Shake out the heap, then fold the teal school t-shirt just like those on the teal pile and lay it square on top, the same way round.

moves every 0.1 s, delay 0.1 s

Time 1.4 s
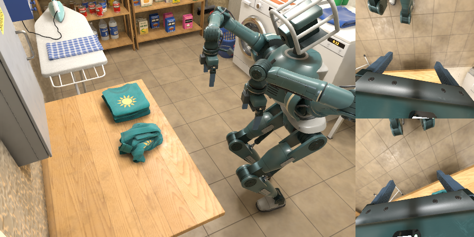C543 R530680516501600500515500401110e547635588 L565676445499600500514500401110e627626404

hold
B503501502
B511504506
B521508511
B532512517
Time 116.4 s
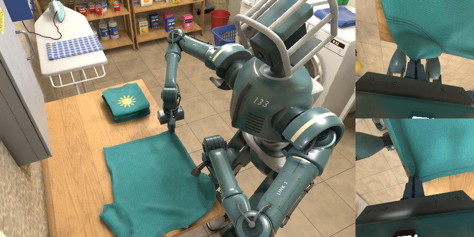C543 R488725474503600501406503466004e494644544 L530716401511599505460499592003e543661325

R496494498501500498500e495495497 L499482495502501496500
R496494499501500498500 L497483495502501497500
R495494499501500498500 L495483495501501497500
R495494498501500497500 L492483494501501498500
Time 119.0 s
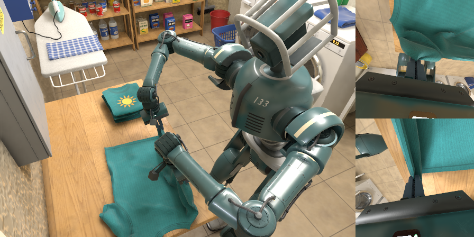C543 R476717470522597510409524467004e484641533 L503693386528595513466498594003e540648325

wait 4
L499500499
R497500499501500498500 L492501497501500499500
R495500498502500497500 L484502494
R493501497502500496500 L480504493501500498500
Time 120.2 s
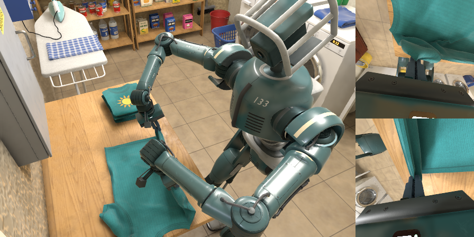C543 R472717468530594514411533468004e480642528 L493695382532594515466497594003e535649329

R495503498502500496500 L483509494
R495503498502500495500 L483510493501500499500
R495503498502500495500 L483512493501500498500
R494504499502500495500 L484514493501500498500
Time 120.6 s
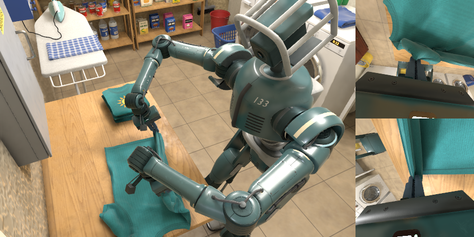C543 R470718468536592516413539469004e478642525 L487698380534593516466496594003e533650332

R495505499503500495500 L484517493500500498500
R495506498503500495500e493502487 L485518493500500498500
R495506498503500495500e493502486 L485518494
R496505499502500494500e494503488 L487518494501500499500
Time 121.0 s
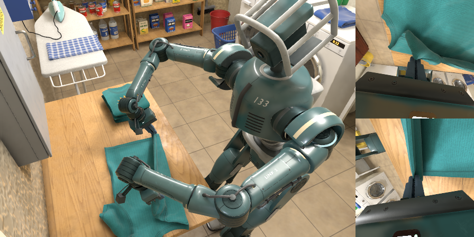C543 R468720467542589519416546471004e475644519 L480705378538591517466497594003e529653339

R497505499502500494500e495503489 L489518495501500498500
R496504499502500496500 L490517496
R497504500502500497500 L491514497500500499500
R498504500502499497500 L493514497
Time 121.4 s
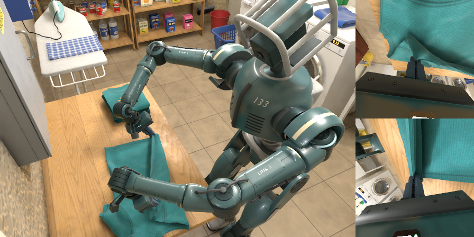C543 R466723466549584522420554473004e472645514 L474713375540590519466496594003e524656347

R497504499501499497500 L493514496500500499500
R497504499501500497500 L494515497500500499500
R498504500501500498500 L496513498500500499500
R499502500501500499500 L498508499
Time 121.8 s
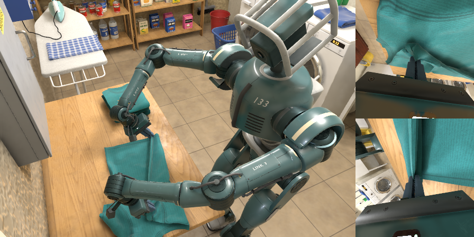C543 R465724466553581524423558473004e471647511 L472720375542589519466496594003e522658354

hold
hold
hold
hold
R502497501500500501500 L504490502
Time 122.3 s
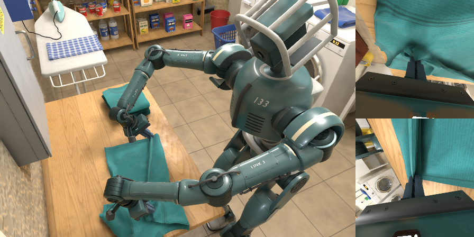C543 R465725466553581524423558474004e471647510 L472721374542588519466496594003e522659355

R503495502499500502500 L509480504500500501500
R504493502499500503500 L513476505
R504494502499500503500 L515478506500500501500
R505495502499500503500 L516482507499500501500
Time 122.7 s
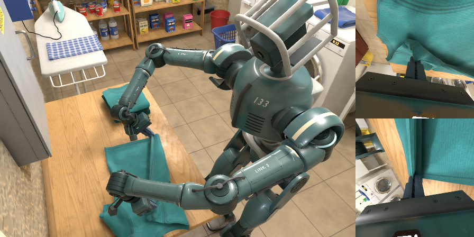C543 R466722466551583523421556473004e472645514 L475713376541589519466496594003e526656345

R505495502499500503500 L517484507
R506495502499500503500 L519486508
R506496503499500503500 L520488508
R507497503499500503500 L522490508
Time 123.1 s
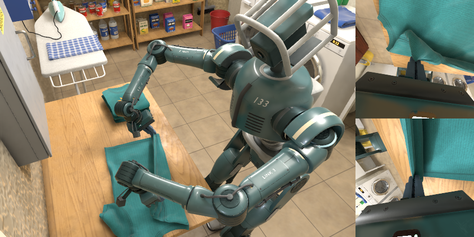C543 R469720467547586522419552472004e474644518 L483707379540590518466497594003e530654337

R508497503498500503500 L523491509501500500500
R508498503498500503500 L523492509
R508498503499500503500 L523493509
R508498503499500503500 L522495509
